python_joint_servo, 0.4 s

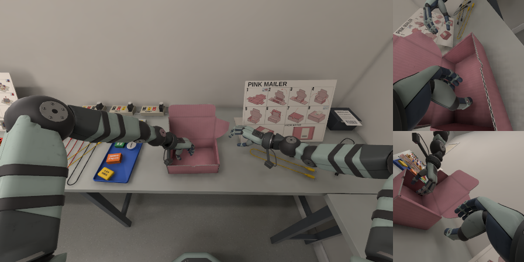R joints 109 46 23 92 -41 -15 -82, 567 -167 922, 34 52 -79, 44 65 62, 40, tips 13 13 105, 18 66 105, 3 66 105, -10 66 102. L joints 115 15 29 94 0 -7 -64, 534 46 855, 0 0 -100, -51 86 0, 40, tips 13 -13 104, 18 -66 105, 4 -66 105, -10 -66 102. Torso joints 714. Base. Head 0 47. Camera 135 -4 1446, 68 0 -73, 0 -100 0
right.servo_j([1.894, 0.806, 0.403, 1.610, -0.716, -0.255, -1.437])
right.gripper.move(0.040)
right.move_thumb(0.013, 0.013, 0.105)
right.move_index(0.018, 0.066, 0.105)
right.move_middle(0.003, 0.066, 0.105)
right.move_ring(-0.010, 0.066, 0.102)
left.servo_j([2.012, 0.267, 0.513, 1.648, -0.005, -0.116, -1.125])
left.gripper.move(0.040)
left.move_thumb(0.013, -0.013, 0.104)
left.move_index(0.018, -0.066, 0.105)
left.move_middle(0.004, -0.066, 0.105)
left.move_ring(-0.010, -0.066, 0.102)
torso.move(0.714)
base.move(0.000, 0.000, 0.000)
head.move(-0.001, 0.821)

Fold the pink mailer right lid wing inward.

right.servo_j([1.612, 0.677, 0.619, 1.183, -0.846, -0.342, -1.259])
right.move_ring(-0.010, 0.067, 0.102)
left.servo_j([1.871, 0.235, 0.489, 1.560, -0.059, -0.069, -1.167])
left.move_thumb(0.013, -0.013, 0.105)
